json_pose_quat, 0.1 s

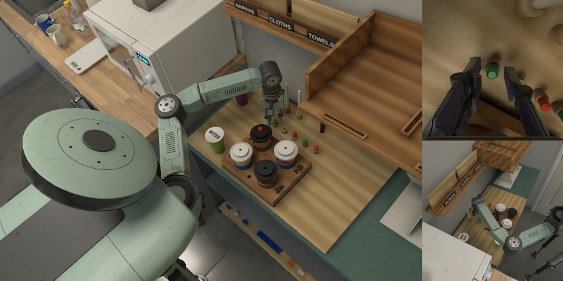R 746 127 60, 0 0 -100, 58 -81 0, 30. Base. Camera 153 -484 1128, 27 55 -79, 72 -66 -21
{"arm": {"position": [0.746, 0.127, 0.060], "rotation": [0.001, -0.952, -0.305, -0.002], "gripper": 0.030}, "base": [0.000, 0.000, 0.000]}

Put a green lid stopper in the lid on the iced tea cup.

{"arm": {"position": [0.747, 0.127, 0.051], "rotation": [0.000, -0.952, -0.305, -0.002]}}
